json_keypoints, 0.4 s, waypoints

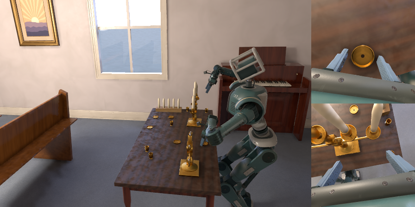R 308 -397 281, 41 0 -91, 1 -100 0, 110. L 321 99 19, 22 -13 -97, -50 -87 0, 73. Base. Camera 358 1755 930, 18 -92 -34, -98 -18 -3
{"right": {"points": [258.4, -397.0, 389.9, 307.7, -331.9, 280.6, 308.5, -461.8, 280.8]}, "left": {"points": [294.2, 114.2, 135.2, 297.9, 58.8, 19.1, 344.2, 139.0, 19.2]}, "base": [0.0, 0.0, 0.000]}

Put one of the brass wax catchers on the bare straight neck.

{"right": {"points": [258.3, -397.0, 389.9, 307.6, -331.9, 280.5, 308.5, -461.9, 280.8]}, "left": {"points": [294.1, 114.7, 133.1, 307.8, 76.5, 17.2, 334.1, 122.0, 17.2]}}
